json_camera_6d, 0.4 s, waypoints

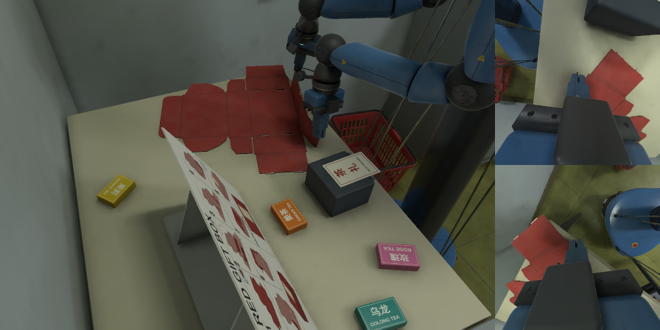R 168 -325 1269, -6 55 83, 93 33 -16, 2. L 192 -88 1038, -2 82 57, -87 26 -41, 2. Base. Camera 1537, 0 -70 -72
{"right": {"position": [0.168, -0.325, 1.269], "rotation": [0.359, -0.768, 0.530, 0.932, 0.329, -0.155], "gripper": 0.002}, "left": {"position": [0.192, -0.088, 1.038], "rotation": [0.485, 0.504, -0.715, -0.875, 0.260, -0.409], "gripper": 0.002}, "base": [0.000, 0.000, 0.000]}

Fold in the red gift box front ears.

{"right": {"position": [0.129, -0.326, 1.264], "rotation": [-0.322, -0.825, 0.464, 0.925, -0.170, 0.339], "gripper": 0.000}, "left": {"position": [0.153, -0.088, 1.033], "rotation": [-0.190, 0.515, -0.836, -0.968, -0.238, 0.073], "gripper": 0.002}, "base": [0.000, 0.000, 0.000]}
